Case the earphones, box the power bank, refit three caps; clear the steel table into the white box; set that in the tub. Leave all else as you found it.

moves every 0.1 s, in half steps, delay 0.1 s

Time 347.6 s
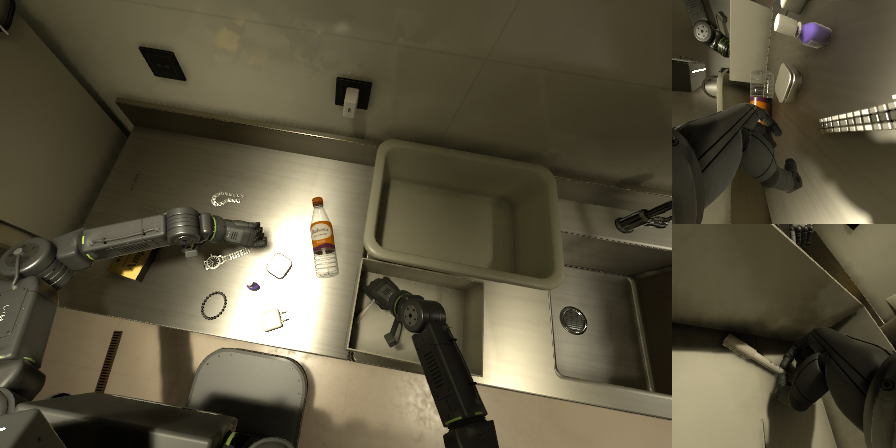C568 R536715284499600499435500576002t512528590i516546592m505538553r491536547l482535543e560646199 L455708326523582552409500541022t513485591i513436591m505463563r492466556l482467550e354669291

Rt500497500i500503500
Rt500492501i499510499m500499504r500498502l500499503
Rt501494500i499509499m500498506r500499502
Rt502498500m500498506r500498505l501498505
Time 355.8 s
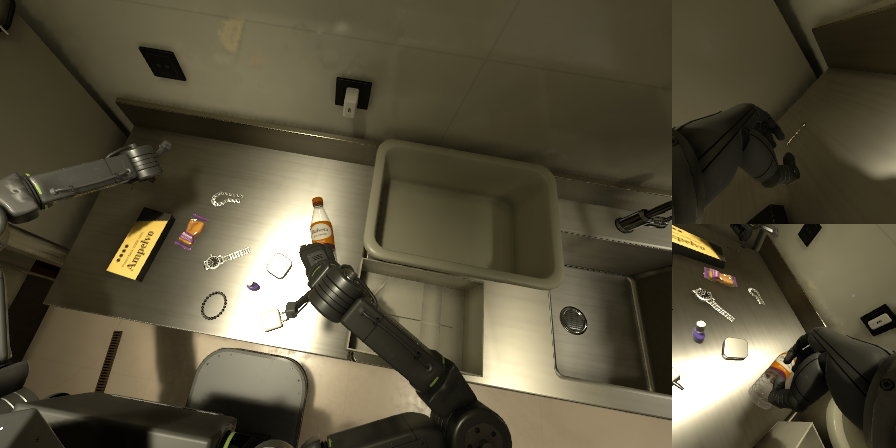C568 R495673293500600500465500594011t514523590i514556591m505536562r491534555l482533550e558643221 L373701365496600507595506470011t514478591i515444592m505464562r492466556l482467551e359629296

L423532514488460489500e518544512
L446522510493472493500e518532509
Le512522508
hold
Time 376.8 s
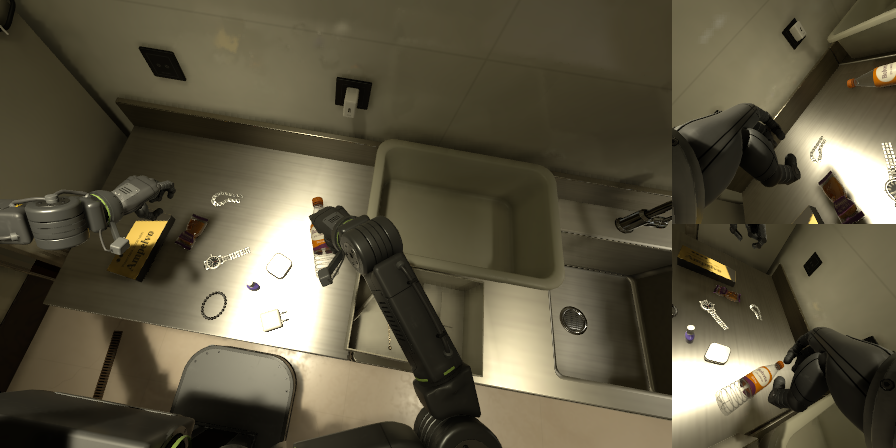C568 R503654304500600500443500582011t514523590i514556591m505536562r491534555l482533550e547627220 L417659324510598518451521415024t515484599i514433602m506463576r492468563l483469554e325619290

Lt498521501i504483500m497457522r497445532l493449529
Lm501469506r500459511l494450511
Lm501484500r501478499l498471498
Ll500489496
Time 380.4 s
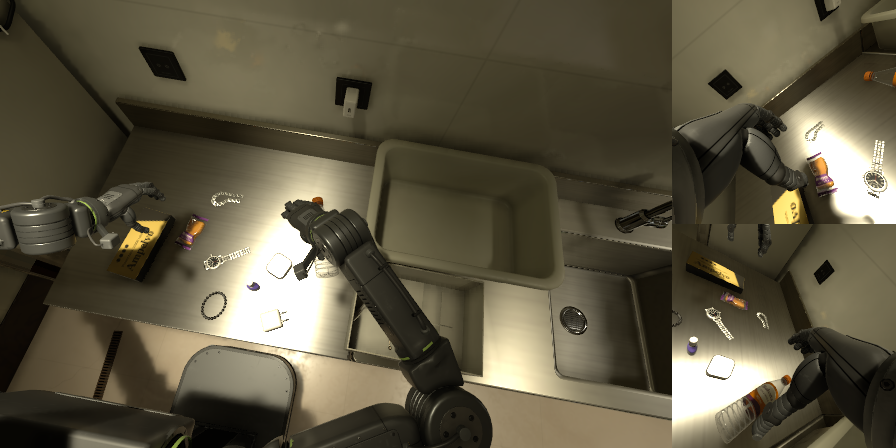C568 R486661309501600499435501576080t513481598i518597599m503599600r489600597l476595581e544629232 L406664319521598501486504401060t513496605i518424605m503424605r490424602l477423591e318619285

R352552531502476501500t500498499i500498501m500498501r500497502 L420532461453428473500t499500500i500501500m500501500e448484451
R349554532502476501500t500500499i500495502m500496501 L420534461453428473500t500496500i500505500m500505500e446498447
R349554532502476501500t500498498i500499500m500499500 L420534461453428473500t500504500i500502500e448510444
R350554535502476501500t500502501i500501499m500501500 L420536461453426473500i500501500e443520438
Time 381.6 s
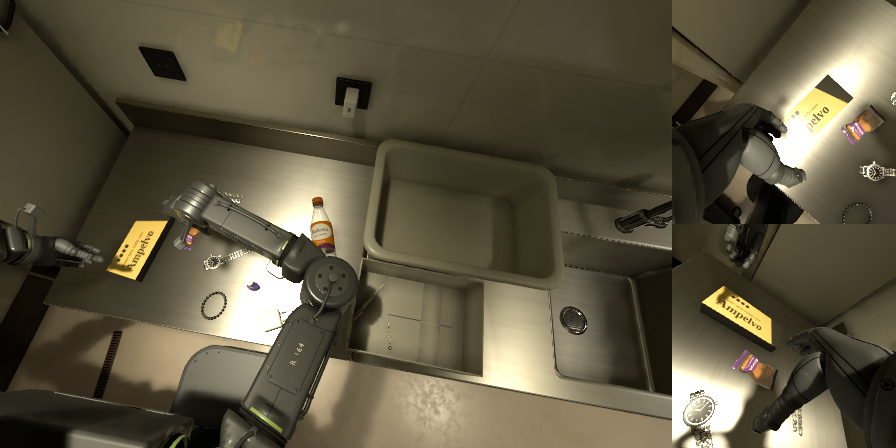C568 R414687326500600499410501544080t513483600i518596601m503597602r490597599l477590584e498644278 L371683300574567494562427471055t513494605i518427605m503426605r490425602l476424591e294627250

R355554534502478501500 L472568470463444480500
R361552533503478499500 L494566479474458485500
R381544527503482499500 L508548488484476492500
R409534521502486501500
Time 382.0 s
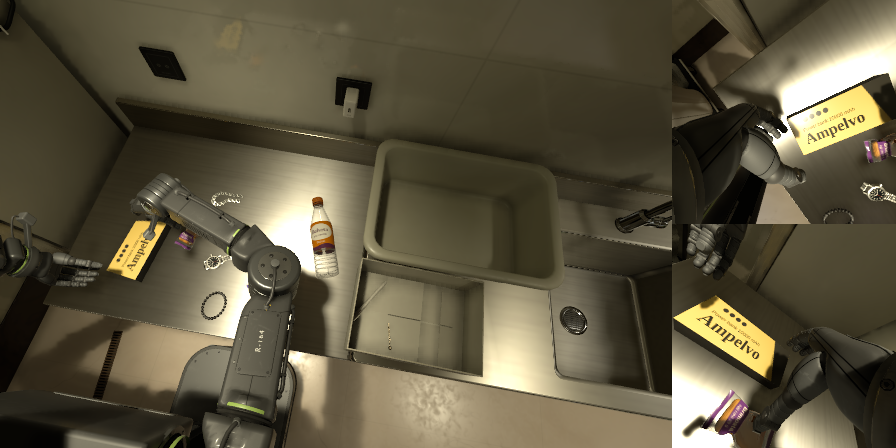C568 R391696331501600499406501533080t513483600i518596601m503596602r490597599l477590584e474648282 L368693297581558503558419501055t513494605i518427605m503426605r490425602l476424591e293629246

R445520511 L505510496
R473508504503496502500
Rl500502499
R500500500
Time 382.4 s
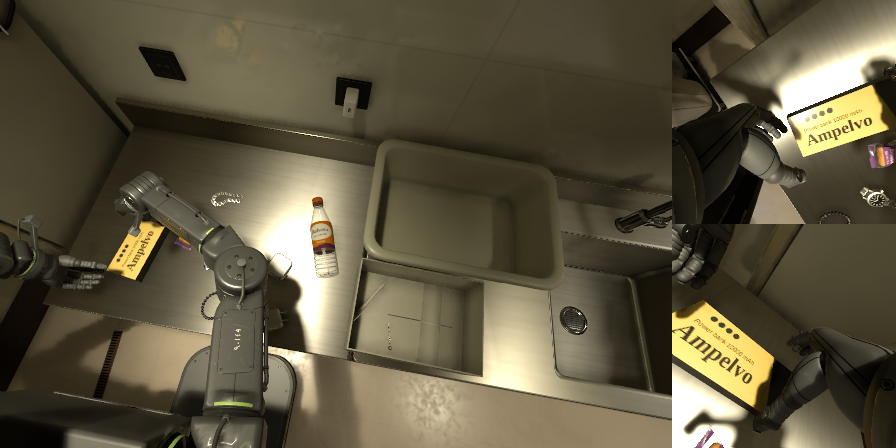C568 R384699333500600499405501530080t513483600i518596601m503596602r490597599l477590584e465649281 L369694297581558504558418503055t513494605i518427605m503426605r490425602l476424591e293629247

hold
Rl499503498
hold
hold
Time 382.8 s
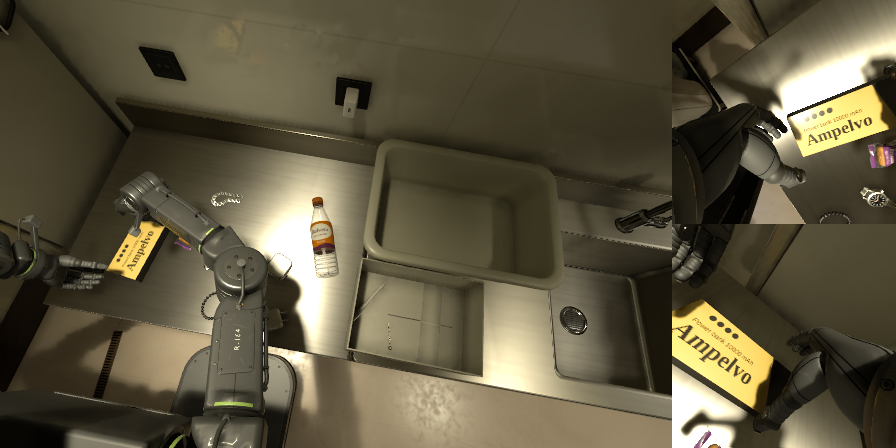C568 R384699333500600500405500530080t513483600i518596601m503596602r490597599l476593582e464650281 L369694297581558504558418503055t513494605i518427605m503426605r490425602l476424591e293629247

R504496498e499492502 L504498498
R507496497 L506498499
L506498499
R505498496
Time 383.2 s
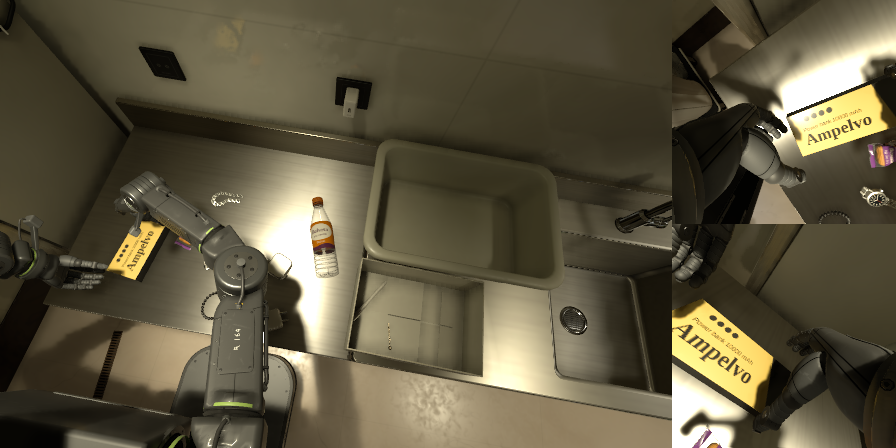C568 R384699333500600500405500530080t513483600i518596601m503596602r490597599l476594581e465649282 L369694297581558504558418503055t513494605i518427605m503426605r490425602l476424591e293629248

hold
hold
R496520488500498500500
R492542480
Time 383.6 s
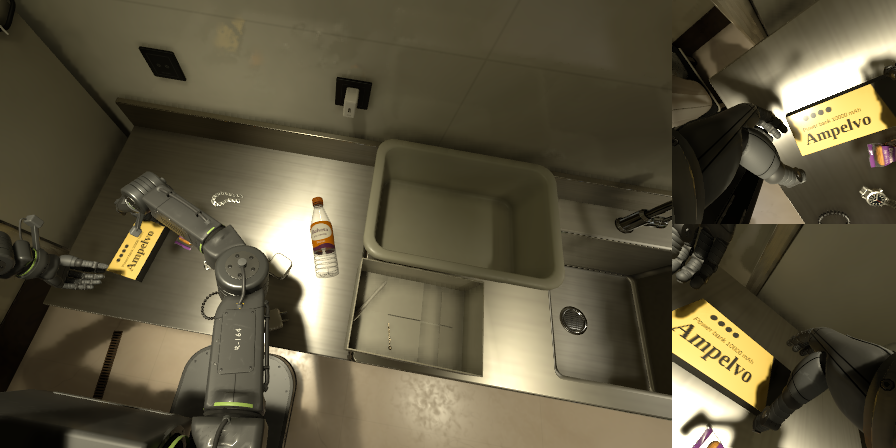C568 R384699333500600500404500530080t513483600i518596601m503596602r490597599l476594581e465649281 L369694297581558504558418503055t513494605i518427605m503426605r490425602l476424591e293629248

R492560480498496499500
R496562485
R498546492
hold
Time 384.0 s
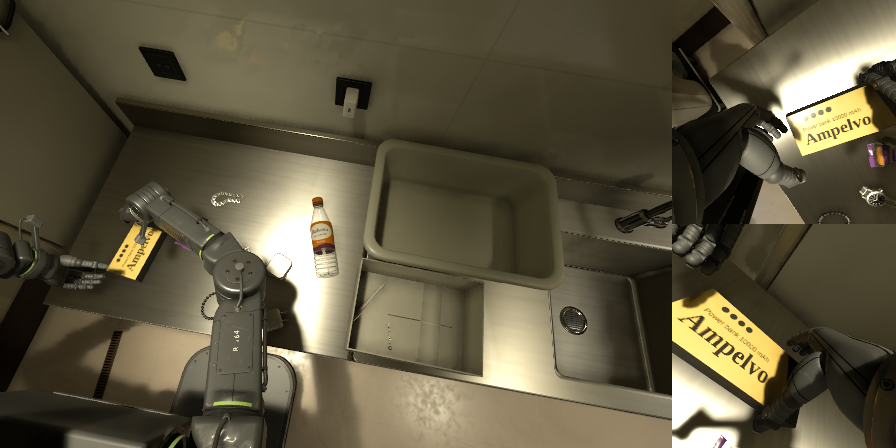C568 R383709330501600499404501528080t513483600i518596601m503596602r490597599l476594581e463654280 L369694297581558504558418503055t513494605i518427605m503426605r490425602l476424591e293629248

hold
L502498497
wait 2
Rt500506503i500494503m500495503r500495503l501491506
hold
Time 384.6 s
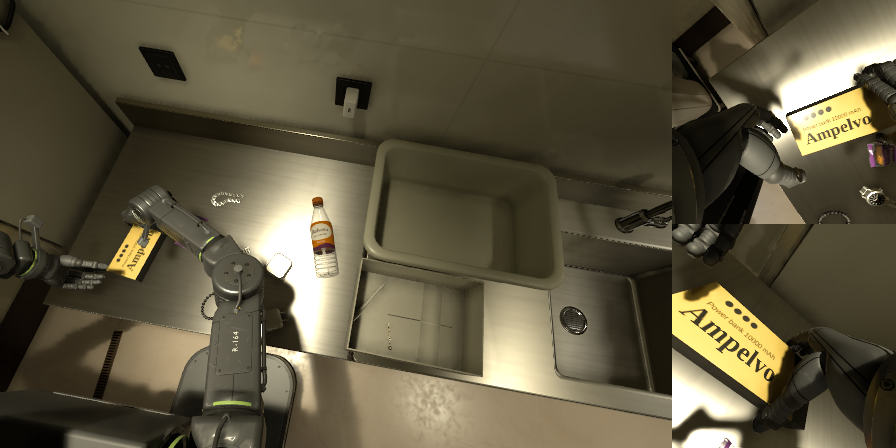C568 R383710330501600499404501528080t513483600i518596601m503596602r490597599l476594581e462655279 L369694297581558504558418503055t513494605i518427605m503426605r490425602l476424591e293629248

Rt500506503i500494503m500495503r500495503
Rt500506502i500495502m500495501r500494501l500497502
Rt500505502m500495501r500494501l500497502
Ri500497501m500495500l500496502
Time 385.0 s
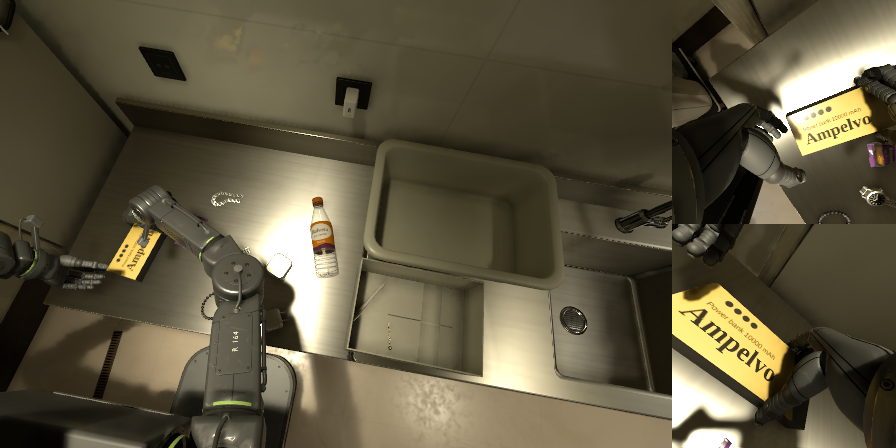C568 R383710330501600499404501528080t513490604i518589604m503589605r490589602l477585587e462654279 L369694297581558504558418503055t513494605i518427605m503426605r490425602l476424591e293629248

Rt500498499i500502499m500494500r500495500
Rm500495500r500495500l500497501
Rm500499500r500497500l500501500
Rt500507502i500498501m500499501
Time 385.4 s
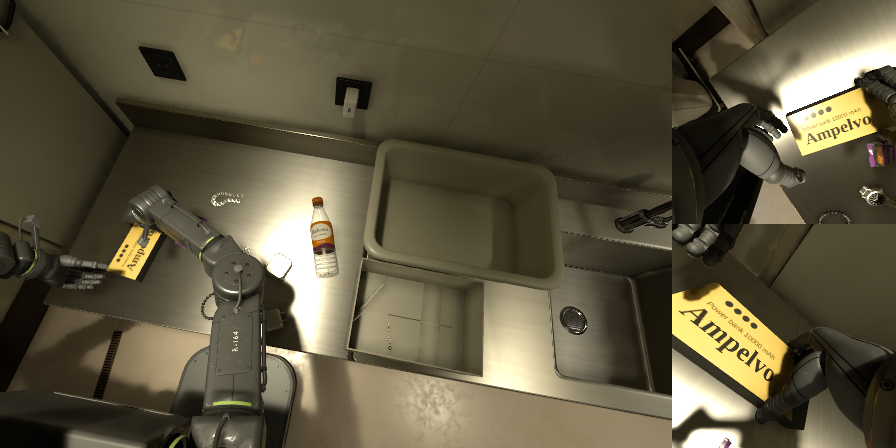C568 R383710330501600499404501528080t513489603i518590604m503583605r490583602l477581589e462654279 L369694297581558504558418503055t513494605i518427605m503426605r490425602l476424591e293629248

Rt500518504i500493502m500494500
Rt500523504i500488504m500492500r500496500l500498501
Rr500496501
Rt500520503i500490503m500490500l500496502
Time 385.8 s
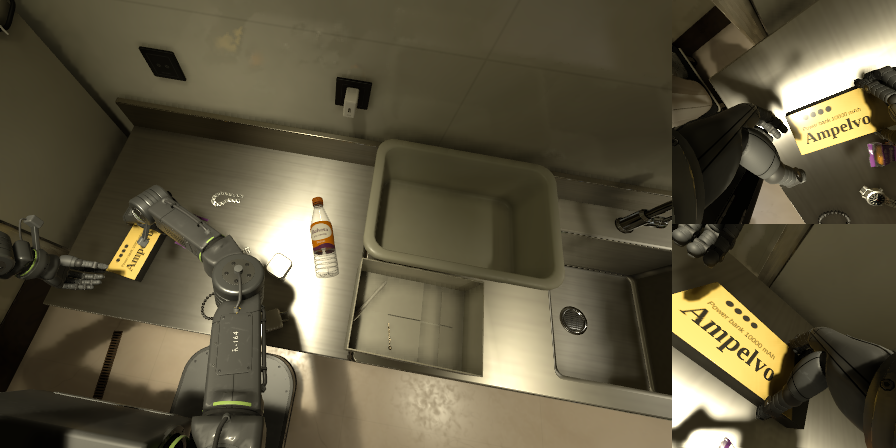C568 R383710330501600499404501528078t513494604i518587605m503583605r490583602l477582589e462654279 L369694297581558504558419503055t513494605i518427605m503426605r490425602l476424591e293629248

Rr500496501l500498501
Rr500497500
Rr500498500
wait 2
R504500483502494501500
R505502470502488501500
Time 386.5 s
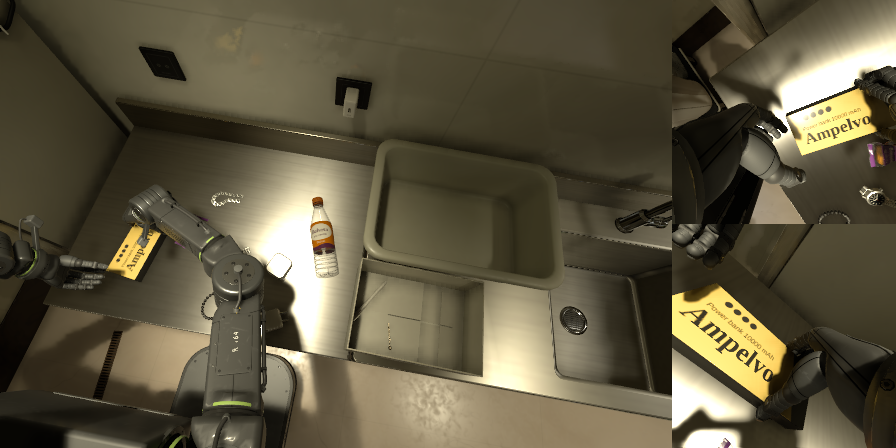C568 R383709330500600499404501528079t513492604i518586605m503582605r489583602l477579590e462654279 L369694297581558504558418503055t513494605i518427605m503426605r490425602l476424591e293629248

R508502459500482500500
R507502454500480500500
R508500452500478500500
R506500451500478500500
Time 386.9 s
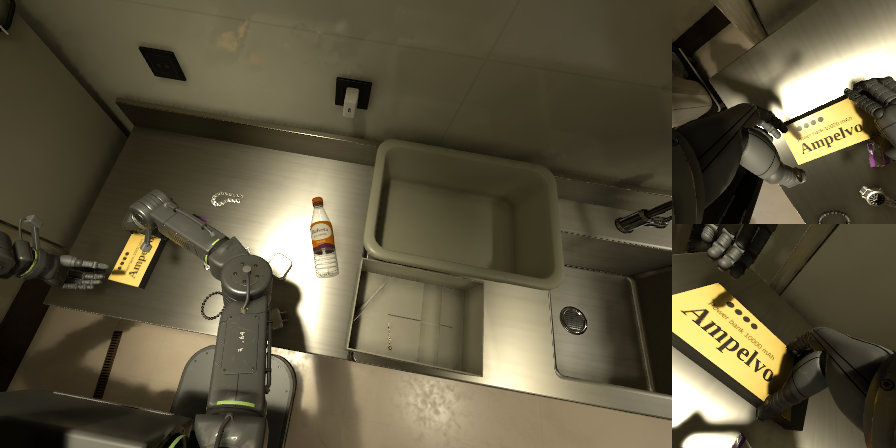C568 R384709325500600500402500519079t513492604i517586605m503583605r489583602l477579590e466656279 L369694297581558504558418503055t513494605i518427605m503426605r490425602l476424591e293629248

R508502452500478500500i500491502m501492500r501497500e522502500
R508502452498478499500
R509502451498478499500
R509502451498478499500
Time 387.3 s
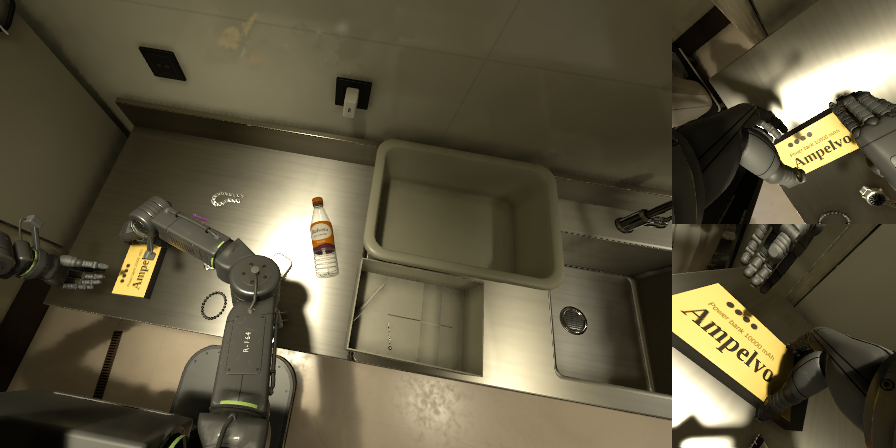C568 R385709317500600500400500506080t513492604i517587605m503582606r490582602l477579590e471656279 L369694297581558504558418503055t513494605i518427605m503426605r490425602l476424591e293629248

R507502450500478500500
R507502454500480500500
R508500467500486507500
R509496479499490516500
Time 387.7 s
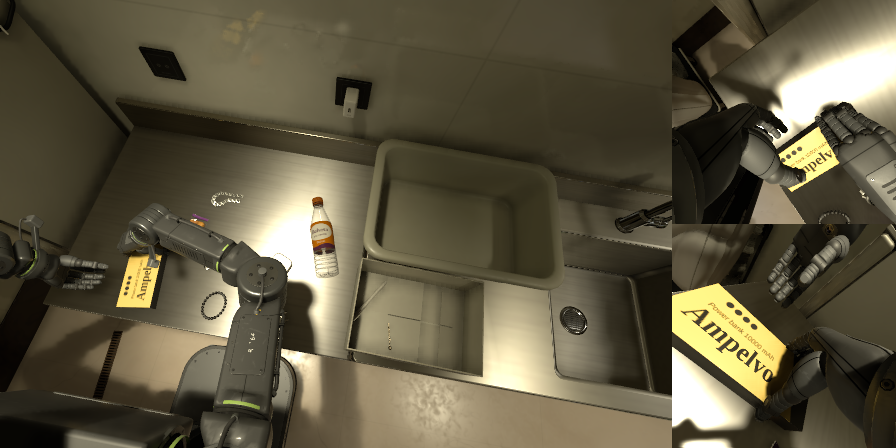C568 R385709311500600500400500496080t513492604i517586605m503582606r490582602l477579590e473657279 L369694297581558504558418503055t513494605i518427605m503426605r490425602l476424591e293629248

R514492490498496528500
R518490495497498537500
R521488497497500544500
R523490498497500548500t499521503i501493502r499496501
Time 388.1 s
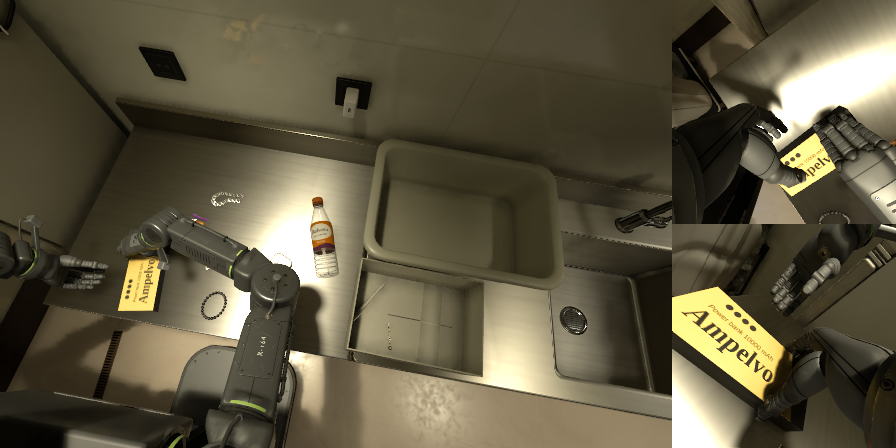C568 R387708309485599499401485494079t513492604i517585605m503582606r490582602l477579590e478661276 L369694297581558504558418503055t513494605i518427605m503426605r490425602l476424591e293629248

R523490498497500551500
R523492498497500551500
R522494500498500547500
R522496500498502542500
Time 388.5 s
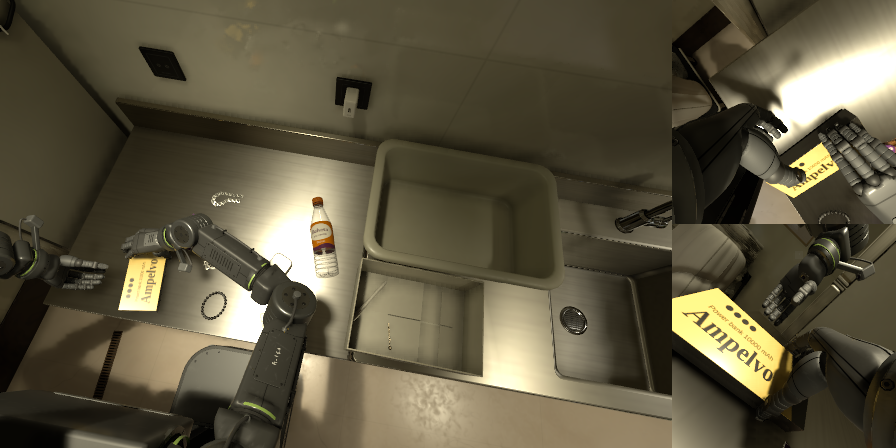C568 R389706309457590496410456494078t513493604i518585606m503583606r489583602l477579590e486673268 L370694297581558504558418503055t513494605i518427605m503426605r490425602l476424591e293629248

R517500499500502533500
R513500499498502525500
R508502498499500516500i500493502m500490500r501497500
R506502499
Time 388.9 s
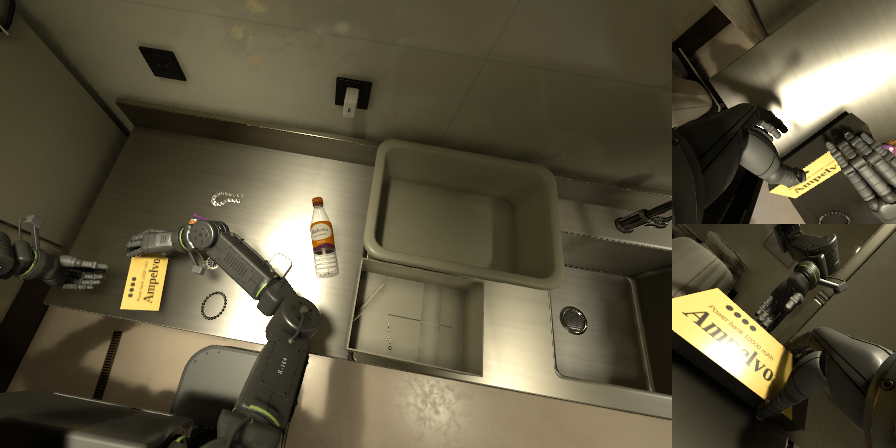C568 R391705310444582496418443495078t513494604i518586605m504583606r489583602l477579590e487678263 L369694297581558504558418503055t513494605i518427605m503426605r490425602l476424591e293629248

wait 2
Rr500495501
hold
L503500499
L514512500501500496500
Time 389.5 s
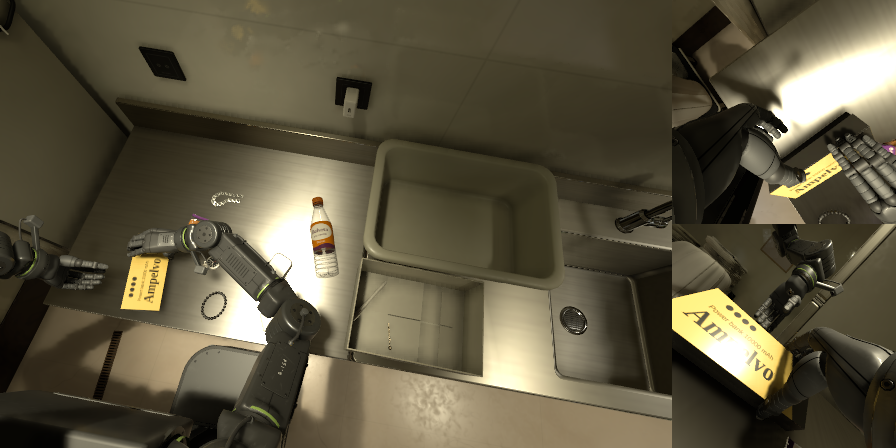C568 R391705310442582496419442495078t513494605i518586605m503583606r490583602l477579590e487679262 L369694297581558504558418503055t513494605i518427605m503426605r490425602l476424591e293629248

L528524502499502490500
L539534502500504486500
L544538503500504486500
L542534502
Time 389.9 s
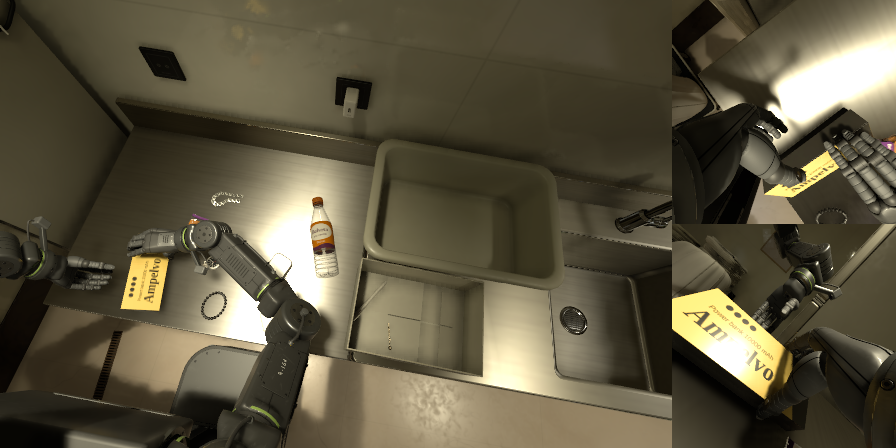C568 R391705310442582496419442495078t513494605i518586605m503583606r490583602l477579590e487679262 L373697297584554503554416502055t513494605i518427605m503426605r490425602l476424591e294630251

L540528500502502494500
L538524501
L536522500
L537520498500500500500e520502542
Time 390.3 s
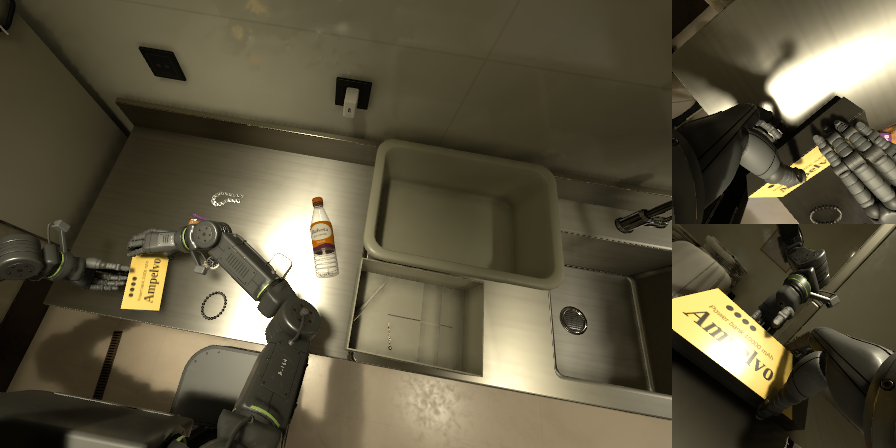C568 R391705310442582496419442495078t513494605i518586605m503583606r490583602l477579590e487679262 L379702298586550502550414501055t513494605i518427605m503426605r490425602l476424591e297631257

L537518498e521504540
L527512499
hold
Rt499518503
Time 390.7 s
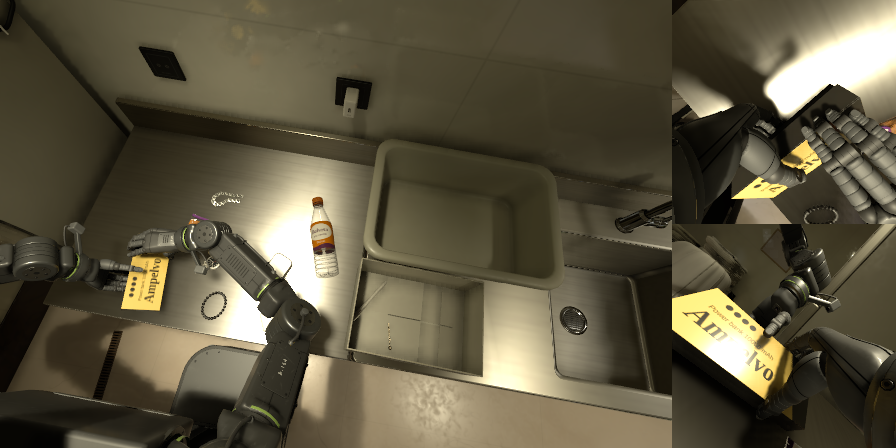C568 R391705310442582496419442495078t513494605i518586605m503583606r490583602l477579590e487678262 L385706298586550502550414501055t513494605i518426605m503426605r490425602l476424591e300632264

Ll500498500
hold
Ll501501501
Lt500499500i500503500m500503500r500502500l501506501
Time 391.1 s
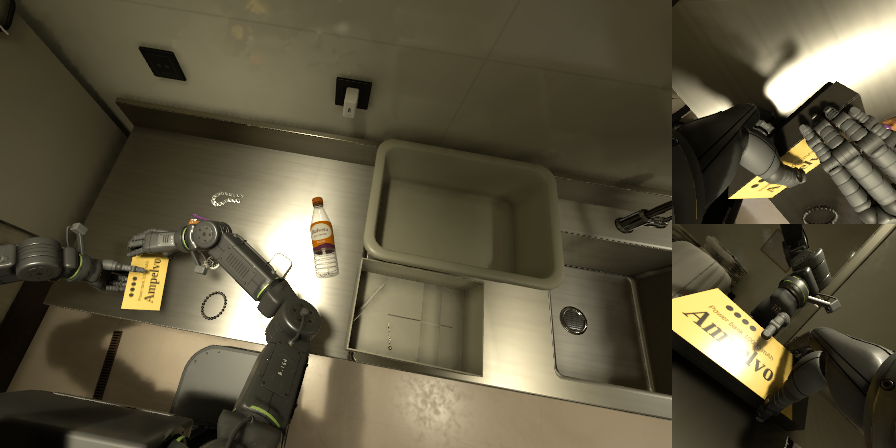C568 R391705310442582496419442495079t513492604i518586605m503583606r490583602l477579590e487678262 L385706298586550502550414501055t513494605i518427605m503426605r490425602l476422591e300632264

Lt500496500i500505500m500505500r500505500l500504501
Li500505500m500505500l500499500
Ri499494502r500496501 Lt500496500i500505500m500505500r500505500
Lt500497500i500505500m500505500r500505500
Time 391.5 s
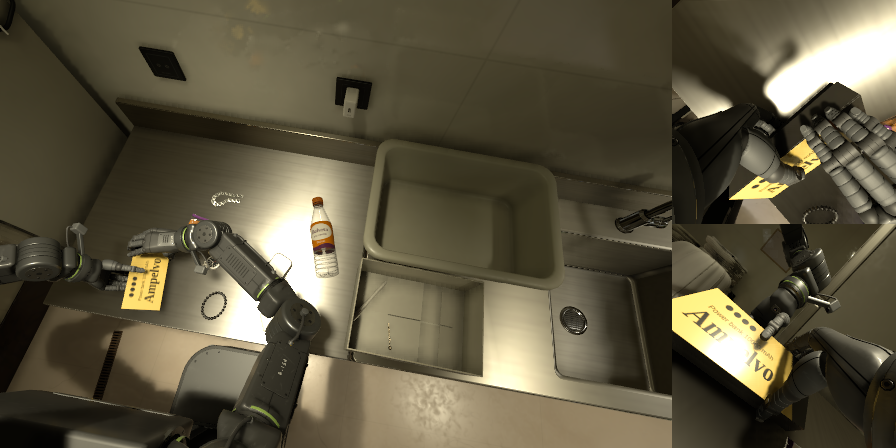C568 R391705310442582496419442495079t513492604i518586605m503583606r490583602l477579590e487678262 L385706298586550502550414501047t513491605i518431605m503431605r490430602l477425592e300632264

Lt500496500i499500500m500501500r500505500
Lt500496500i500499500m500499500r500505500
Lt500496500i500498500r500501500
Lt500496500
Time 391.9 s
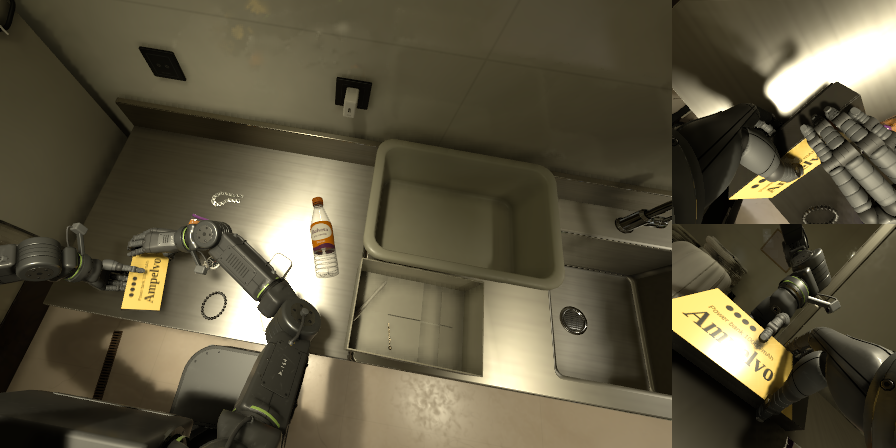C568 R391705310442582496419442495079t513492604i517586605m503583606r490583603l477579590e487678262 L385706298586550502550414501042t513486605i518432605m503432605r490434603l477424591e300632264

Lt500496500
Lt500496500
Lt500496500r500501500
Lt500498500i500501500m500501500
Lt501488497i500507499m500504499r500502499l500501500
Lt502477493i500513498m500507498r500504499
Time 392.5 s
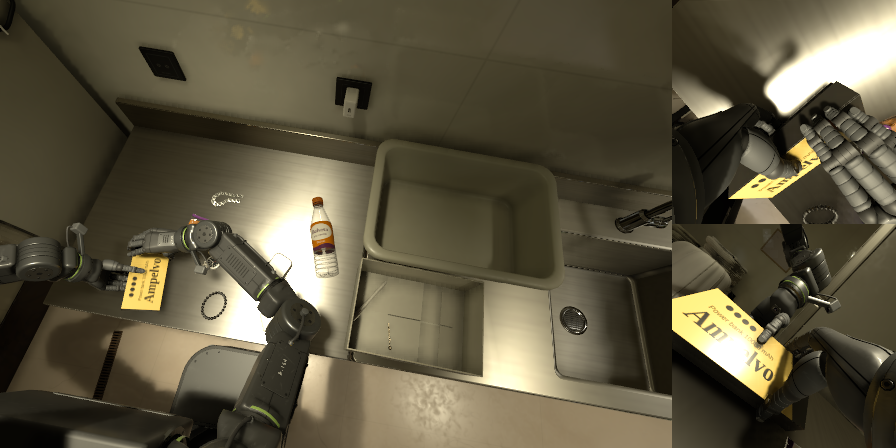C568 R391705310442582496419442495079t512493604i517586605m503583606r489583603l477579590e487678262 L385706298586550502550414501038t513483605i518432605m503432605r490433603l477424591e300632264

Lt503469488i500516497m500509498r500505499l500501500
Lr500504500
Lt503471488i499515497m500507499r500504500
Rt501518503i501494502r500496501 Lt503472489m500508499
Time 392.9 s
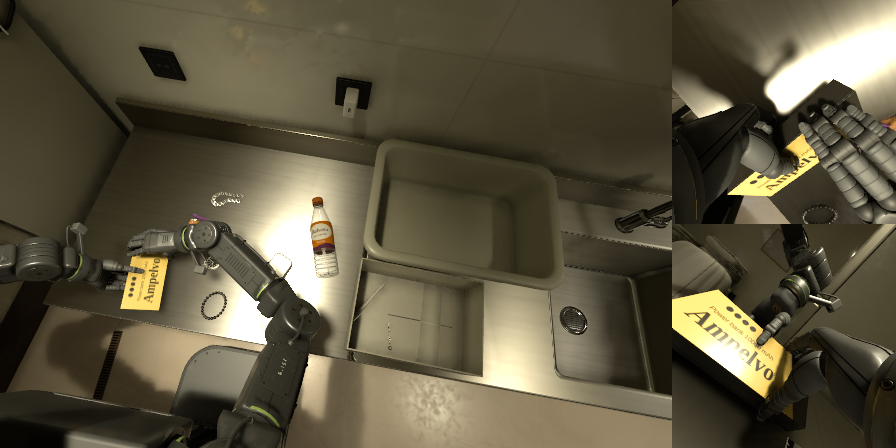C568 R391705310443582496418443495079t512493604i517586605m503584606r489584603l477579590e486678263 L386705298586550502550414501027t513477603i518438605m503437604r490436602l478429593e300632264

hold
Lr500504499
Lt503471488
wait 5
Lm500507498
hold
hold
hold
Lm501507498
Ll499498500
hold
hold
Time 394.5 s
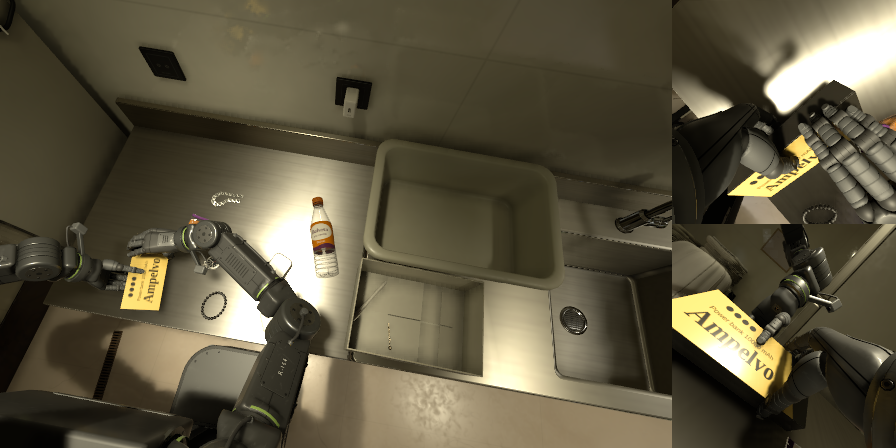C568 R391705310443582496418442494078t513494605i518586605m503584606r489584603l477579590e487678263 L386705298586550502550414501026t513477604i517439605m504438605r490438602l477427592e300632264

Rt499516503m500488500r501496501
hold
Ll500501500
hold
hold
hold
Lt503472489l500501500
hold
hold
hold
Ll500501500
hold
Rt501517503i499494502r500497500 Lm500507498
Lm500507498
Lm500507497
hold
Rr500496501
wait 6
Rt500516503i501494502
hold
hold
hold
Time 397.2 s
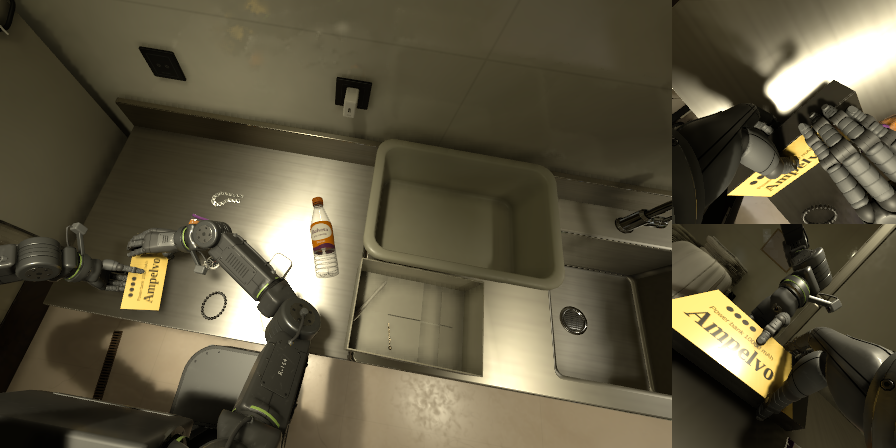C568 R391705310443582496418442494079t513493604i518586605m503584606r489584603l477579590e487678263 L386705298586550502550413501026t513477604i517439605m503438604r490438602l477429592e300632264

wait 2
Lr500504499
R501498498500500500500
hold
Li500513497
hold
Rt499514502i500495501m500490500r500498500
R502502497t500506501i500498500m500496500r500499500
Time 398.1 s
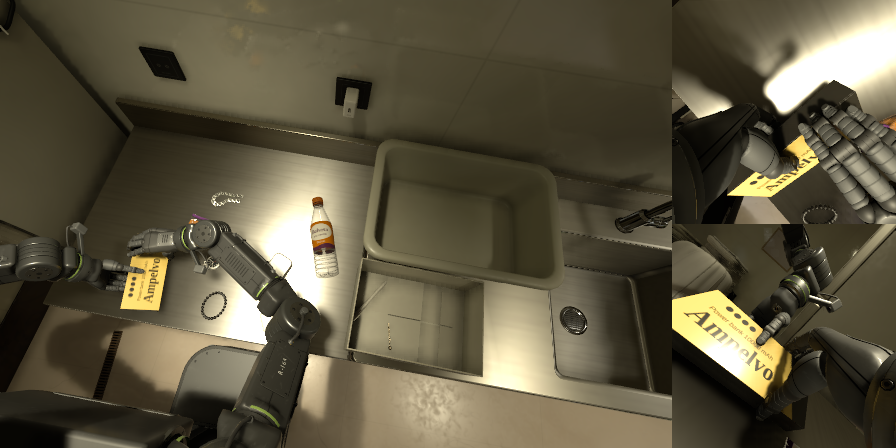C568 R391705310443582496418443494079t513493604i518586605m503584606r489584603l477579590e487678263 L386705298586550502550413501026t513478604i517439605m503438604r489438602l477429592e300632264

Rt500499500i500501500m500501500r500501500
R504502498501502503500t500498499r500501500l500501499 Lm500508498
Rt500497499i500502499m500502500r500502500l500502499
Rt500497499i500502499m500502500r500502500l500503499
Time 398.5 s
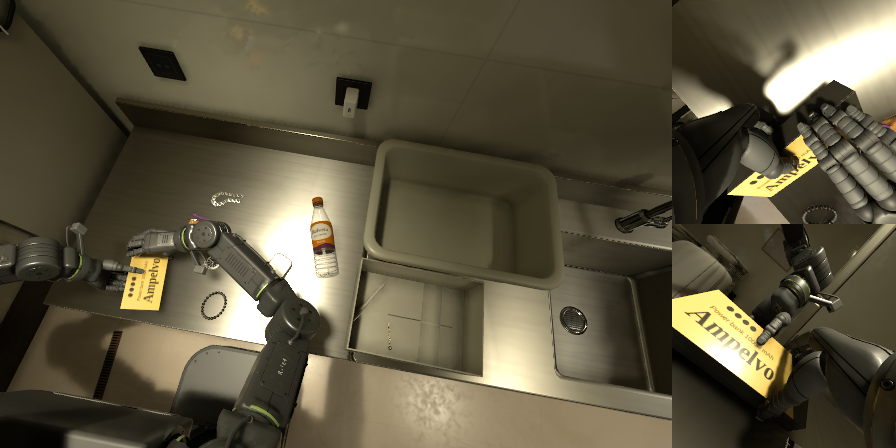C568 R391705310443582496418443495080t513493604i518588605m503586606r489586603l477579590e487678263 L385706298587550502550413501026t513477604i517439605m503438604r489438602l477429592e300632264

Rt500495498i500504498m500504499r500505499l499506497
Rt500492496i500508495m500509495r500509496l500510495
Ri500506497m500509496l500512492
Rm500506497 Lt503473490i500514497m500508497
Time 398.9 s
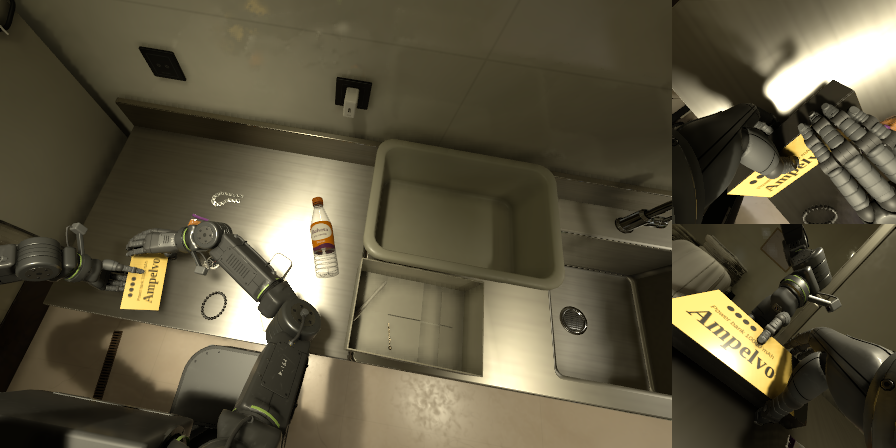C568 R391705310442582496419442495080t513488602i518592603m503591604r489591602l476584588e487679262 L385706298587550502550413501026t513477604i517438605m503438604r489437602l477429592e300632264

Rt500498499l500504497
Rt501499500m501500500
Rl499503498
Rt500499500
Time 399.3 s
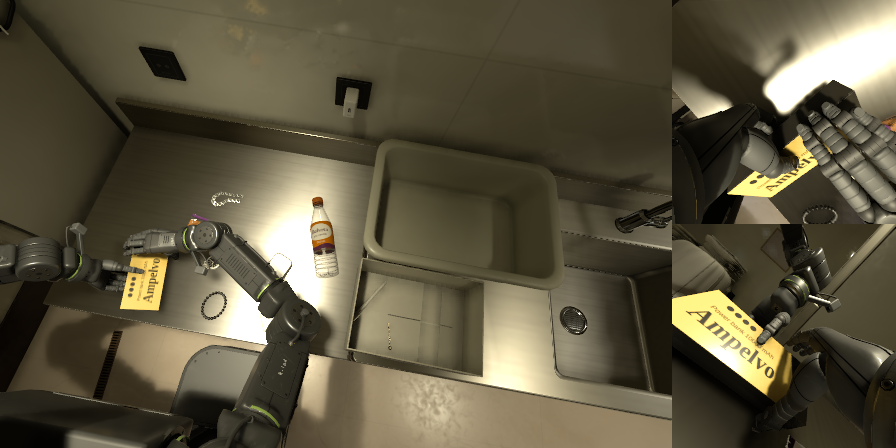C568 R391705310442582496419442495080t513483600i518596601m503597602r489596599l477591584e487679262 L385706298587550502550413501026t513477604i518438605m503438604r489437602l477429592e300632264

R502496497l499503498
R516478498
R532456499
R558426500496512495500
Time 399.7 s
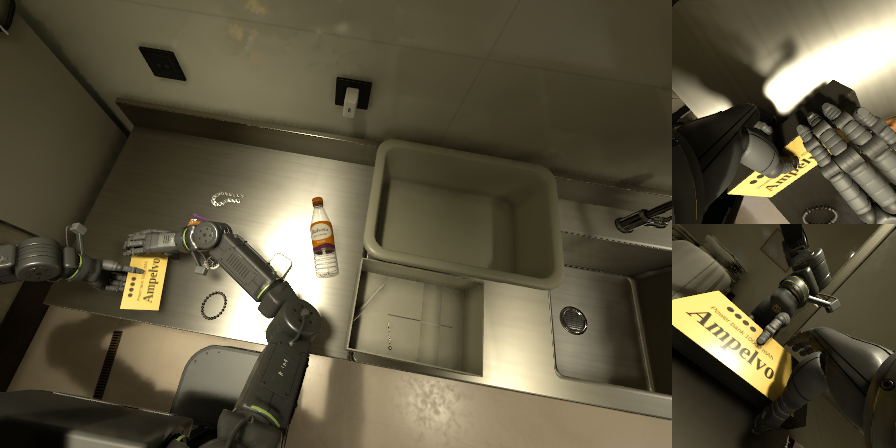C568 R392705310442582496419442495080t513483600i518596601m504597602r489596599l476594582e487679262 L385706298587550502550413501026t513477604i518438605m503438604r489437602l477429592e300632264

R580404498492528487500
R604398492486542481500
R620402486484552477500e642408481
R631416479482556476500
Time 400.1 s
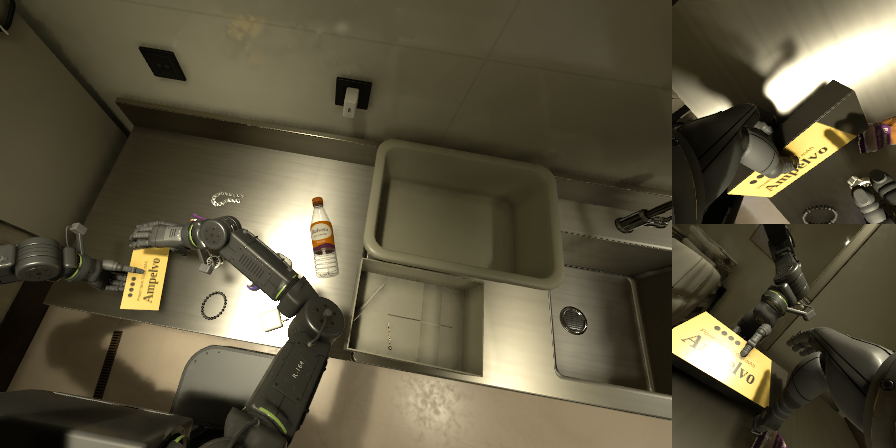C568 R406690310449586501415449511080t513482600i518596601m504597602r489596599l476594581e508668261 L385706298587550502550413501026t513477604i518438605m503438604r489437602l477429592e300632263

R638426476482560476500
R643440472481560475500 L501482498503506502500
R647450470482562473500 L503460499507514504500
R651460468480562472500 L503446502518530509500t502474490i499515496m501509497
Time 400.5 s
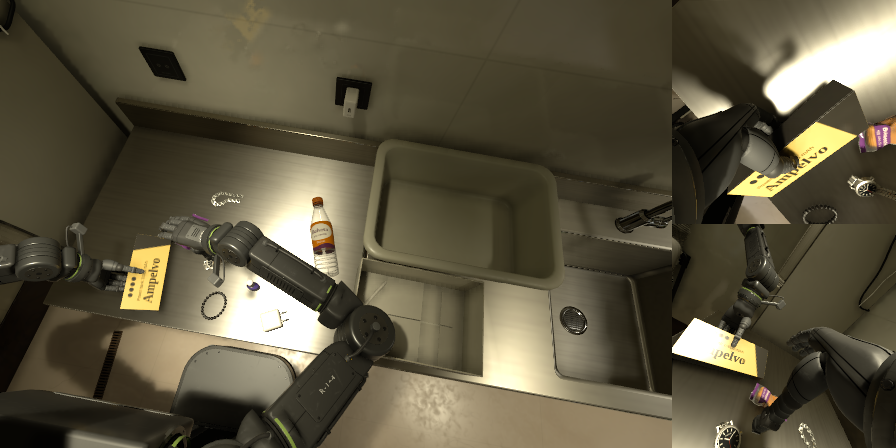C568 R428679307463593507417463543080t513482600i518596601m504597602r489596599l476594581e528654252 L385705298586550501550414500026t513476604i518438605m503437604r489437602l477429592e300632263

R654468467480562472500 L504446505527548513500
R655476466481562471500 L503450507537562517500t500475490
R655482466481562471500 L503456509540568519500r501504499
R653488465481560471500 L504458512540572519500
